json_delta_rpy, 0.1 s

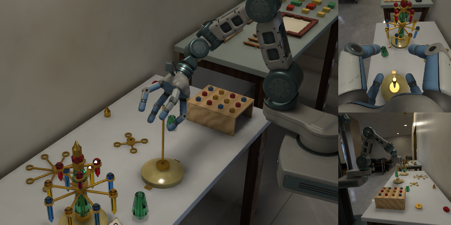R 556 198 255, 20 79 -58, 59 -57 -58, 91, tips 0 -55 157, 55 0 157, 0 55 158, -55 0 158. Base. Camera 25 1483 1142, 30 -79 -53, -93 -37 2

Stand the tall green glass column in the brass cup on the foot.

{"arm": {"position": {"x": 0.9, "y": 17.0, "z": 14.7}, "rotation": {"roll": 0.1, "pitch": 0.1, "yaw": -1.3}}}
